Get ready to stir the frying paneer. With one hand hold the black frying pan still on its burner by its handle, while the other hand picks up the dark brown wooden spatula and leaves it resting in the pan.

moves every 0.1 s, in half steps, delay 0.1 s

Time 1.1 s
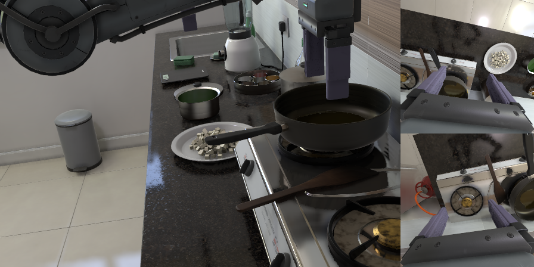C525 R539561414500600500492500600094e455522384 L487554516500600500492500600094e436455559

hold
R500504500 L500504500
R500514500e500516500 L500514500e500516500
R500530500e500532500 L500530500e500530500
R499542498e500540500 L500542500e500540500
R500550500e499540498 L500550500e502544499
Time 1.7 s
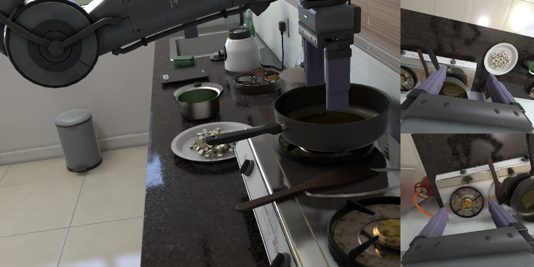C525 R539566414500600500492500600094e455526384 L487559516500600500492500600094e436459559

R500546500e500540500 L500546500e502544499
R500542500e500540500 L500542500e500540500
R501538502e500540500 L500540500e500540500
R500538500e500540500 L499538498e500540500
R500538500e500540500 L500538500e500540500
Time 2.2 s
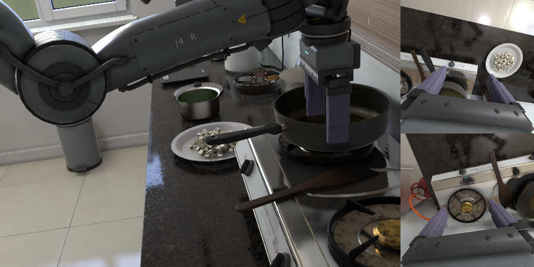C525 R539578414500600500492500600094e455537384 L487572516500600500492500600094e436471558

R500540500e500540500 L500538500e500540500
R500540500e500540500 L500538500e500540500
R500538500e500540500 L500540500e500540500
R500532500e501540502 L500534500e498536501
R500520500e501530502 L500518500e497526502
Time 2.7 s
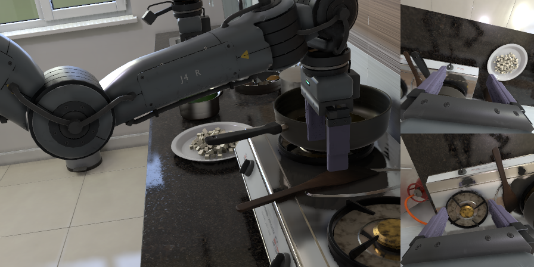C525 R539589414500600500492500600094e455549384 L487583516500600500492500600094e436482558

Re502512499
hold
hold
hold
hold
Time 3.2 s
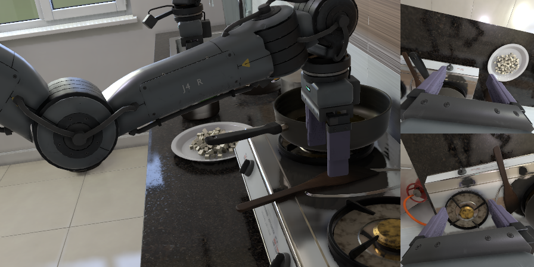C525 R539591414500600500492500600094e455552384 L487584516500600500492500600094e435485559

R491506507502498496500 L505504491498498501500
R478514517503496490462 L511508478496494501470
R462528530503492485500 L517512463496490501500
R450538540504488479500 L525516452493486501500
R439544546504486473500 L532516441491484502500
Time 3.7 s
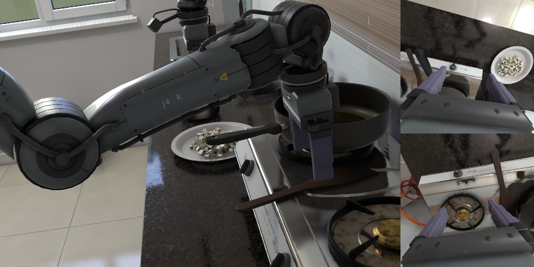C525 R533595419509600502488499599094e448558383 L491586510499600497487503599094e439486556

R434546552508486471500 L534518434490482503500
R431548555508484471500 L536520430488480502500e541514462
R431546555506484469500 L536520433488480502500
R431546555508486471500 L536518436488482502500
R434542552509486473500 L534518437490484500500
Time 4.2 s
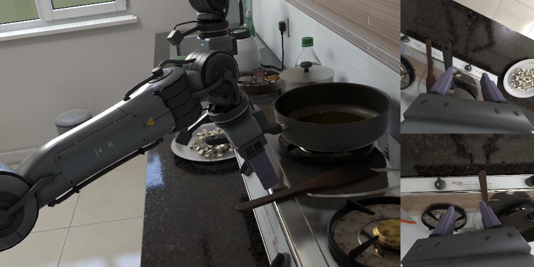C525 R514608434536593511473499596056e428571372 L501591492498599487469512594064e451491547

R448534544507488477500 L528514449493486501500
R461528531505490483500e507496454 L521510463493488501500
R477516519503494490500e509496473 L514506479
R489506509 L505504491498498501500
R495502504500498500500
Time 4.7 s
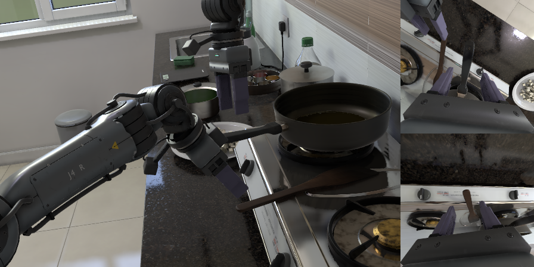C525 R502615443549585519465500594056e426572358 L506594481499598481459517590064e457495540

hold
R502500499500500500500 L500500500
hold
R503502500 L500502500
R507512502 L500516497
R514522504 L499534493
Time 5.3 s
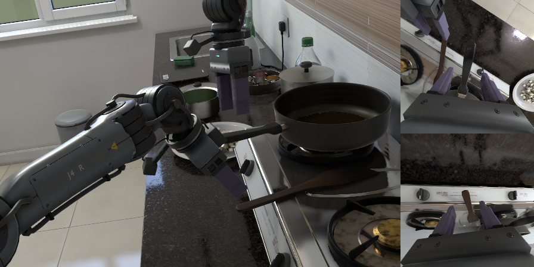C525 R502616443549585519464500593056e425572358 L507594481499598480459517590064e457496539

R522534505 L501552489502500499500e508522484
R527542509 L500566487e511530478
R527544509 L500564487e509534480
R525542508 L498556488499500498460e506532482
R522534508 L501540492499500498460e504522486
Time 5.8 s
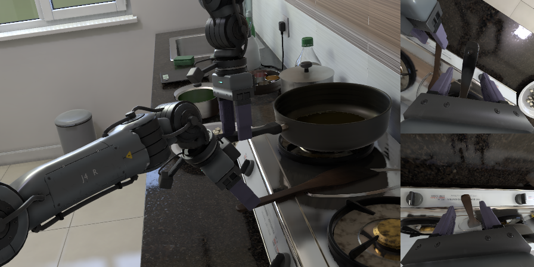C525 R508625445549585519464500593056e427572363 L507609478499598481459517590064e460503535

R516526508 L501528494500500500460
R511520504 L500514497
R507512502 L500504500
L500500500500500500460
L500500500500500500460
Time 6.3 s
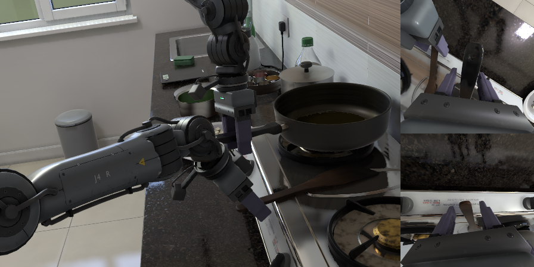C525 R513632447549585519464500593056e429570367 L507616477499598481459517590041e461507532

hold
hold
hold
hold
R500500500502500499460
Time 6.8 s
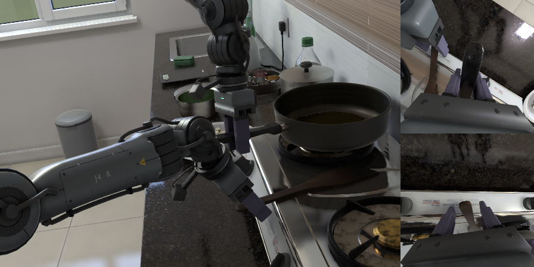C525 R513632447549585519464500593056e429570367 L507616477499598481459517590031e461507532

R500500500502500499460
R500500500500500500460
hold
hold
R500500500500500500460
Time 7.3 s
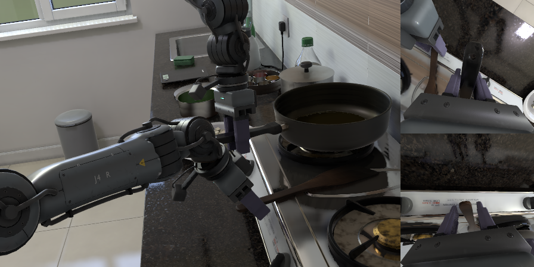C525 R513632447550585519464500593036e429570367 L507616477499598481459517590031e461507532

R500500500500500500471
hold
R499498498
R499494496
R502484486500498500500
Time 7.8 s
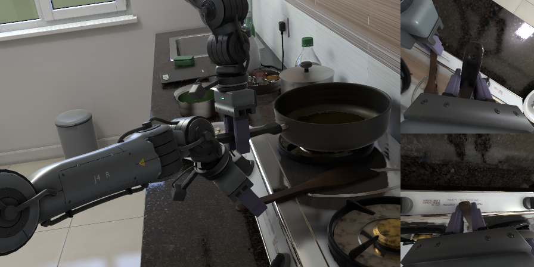C525 R513632447550585519464500593021e429571367 L507616477499598481459517590031e461507532

R503470475
R501456466
R503442465
R503428472
R503416485
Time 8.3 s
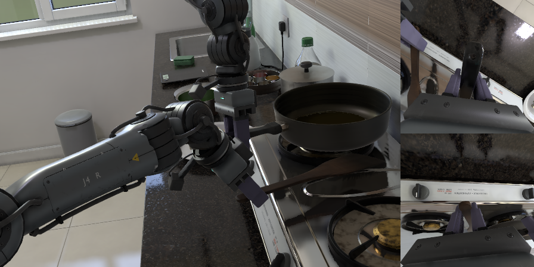C525 R513620439549585520464500593021e426571361 L507616477499598481459517590031e461507532

R501416494
R500426500
R500448500
R503474500
R501490502
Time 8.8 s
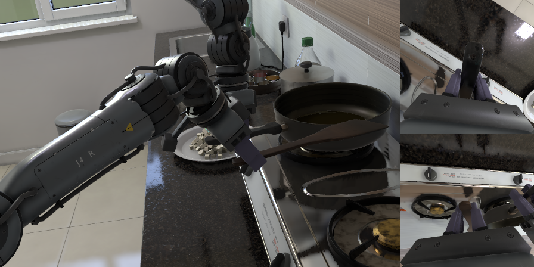C525 R513601438549585520464500593021e426572361 L507616477499598481459517590031e461507532

R500498500499500498500
hold
hold
hold
R509498508499494498500
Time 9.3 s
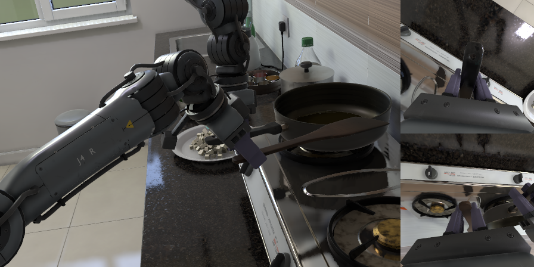C525 R513601438550585519464500593021e427571361 L507616477499598481459517590031e461507532

R519494518499486498500
R532490528496478498500
R540488537492470496500
R545484541493466495500
R548486541493466495500
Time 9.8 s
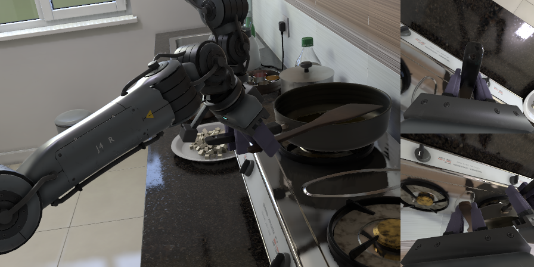C525 R521598445547585525446505584021e430570369 L507616477499598481459517590031e461507532

R548490541492466493500
R547492539492466493500
R543496538490468497500
R540498534488470502500
R538498531484472505500
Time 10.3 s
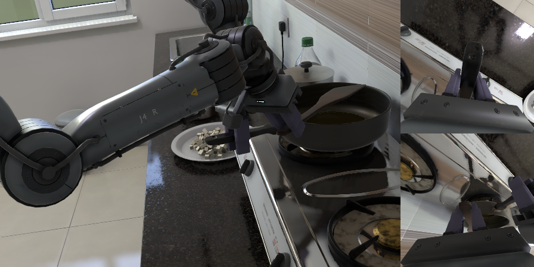C525 R534597456540586532422514561021e441563381 L507616477499598481459517590031e461507532

R532500528478476507500
R530500525475478507500
R527502522475478507500
R521506517478482507500
R514510512481488508500
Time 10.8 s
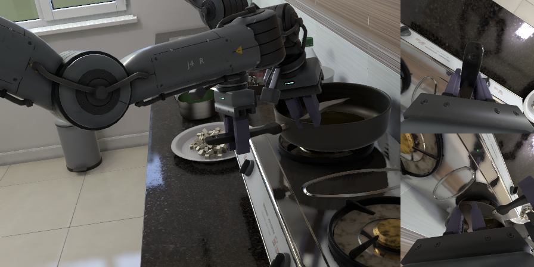C525 R543597463528594521409518538021e458545394 L507616477499598481459517590031e461507532

R505514503484494505500
R502512499490498503500
R499510498494502502500
R500504500
hold
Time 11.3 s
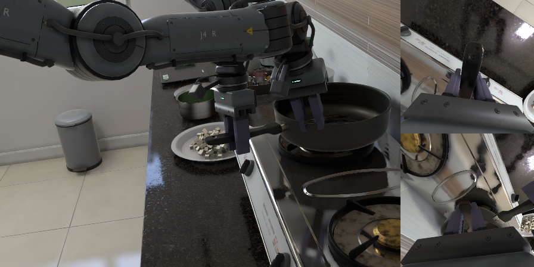C525 R544600464523597511407519533021e464532401 L507616477499598481459517590031e461507532

R500502500500500500500
hold
hold
hold
hold
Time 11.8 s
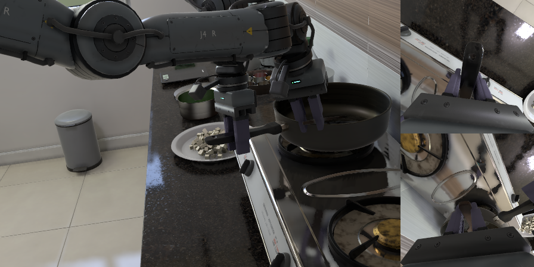C525 R544600464523597511407519533021e464532401 L507616477499598481459517590031e461507532

hold
R500500500500500500535
hold
hold
hold
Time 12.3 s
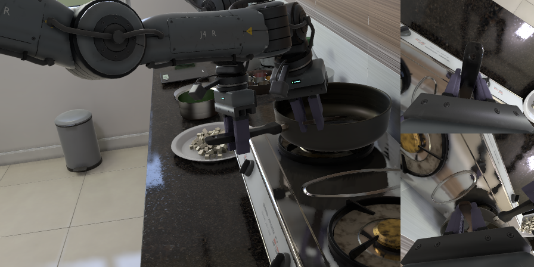C525 R544600464523597511407519533021e464532401 L507616477499598481459517590031e461507532

hold
hold
hold
hold
R499492498
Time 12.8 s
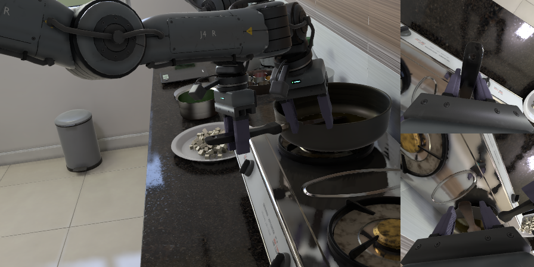C525 R544600464523597511407519533056e464532401 L507616477499598481459517590031e461507532

R495478497
R491460492
R488438484
R486420473 L499500498500500500523
R484410464
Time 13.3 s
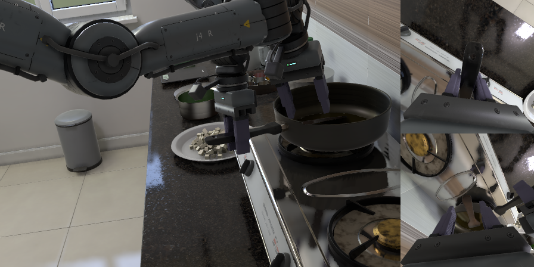C525 R542589461523597511407519533056e462537398 L507616477499598481459517590031e461507532

R487418464
R490436472
R493460482 L500500500500500500533
R497484492
R499496498
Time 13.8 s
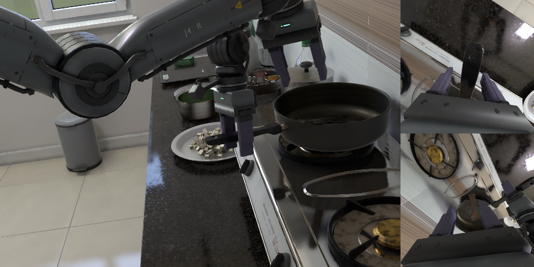C525 R539571454523597511407519533056e458542399 L507616477499598481459517590070e461507532

hold
L500492503
L499478506
L502458509
L503434513
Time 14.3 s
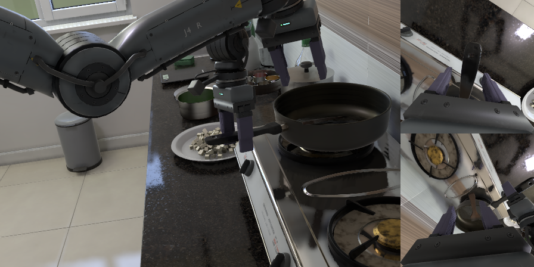C525 R539571454523597511407519533056e458542399 L506612477499598481459517590070e460506533

L501414517e487446528
L501404520
L501406517
L500418516
L499444511
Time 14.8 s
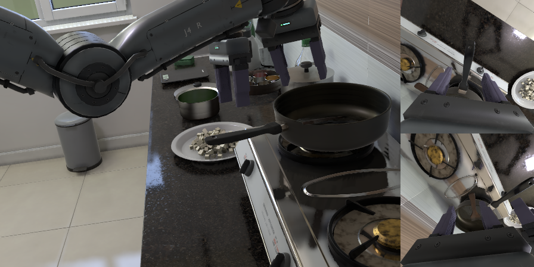C525 R539571454523597511407519533056e458542399 L507588482500598481459518590070e456493541

L501474504
L500494500
hold
L500500500
hold
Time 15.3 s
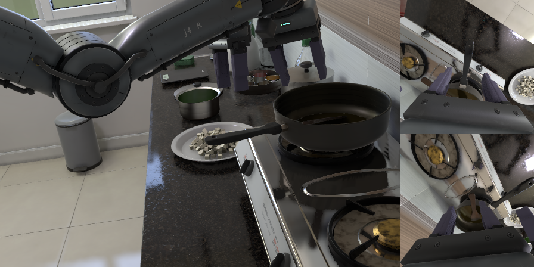C525 R539571454523597511407519533056e458542399 L507582483499598481459517590070e455490542

hold
hold
hold
hold
hold
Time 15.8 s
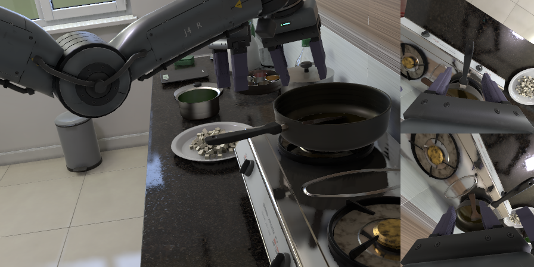C525 R539571454523597511407519533056e458542399 L507582483499598481459517590070e455490542

hold
hold
hold
hold
hold
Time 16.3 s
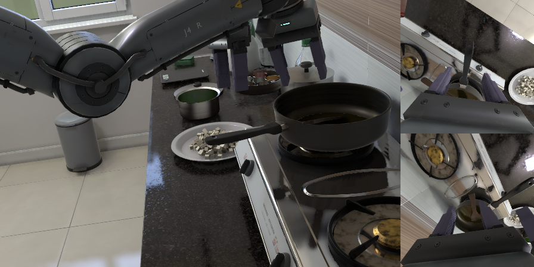C525 R539571454523597511407519533056e458542399 L507582483499598481459517590070e455490542

hold
hold
hold
hold
hold
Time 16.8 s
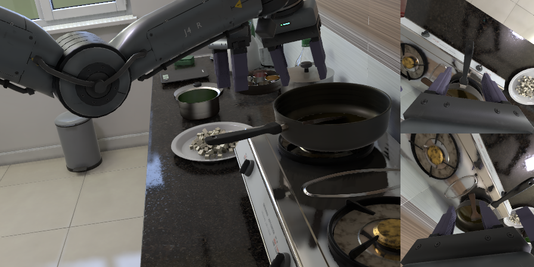C525 R539571454523597511407519533056e458542399 L507582483499598481459517590070e455490542

done
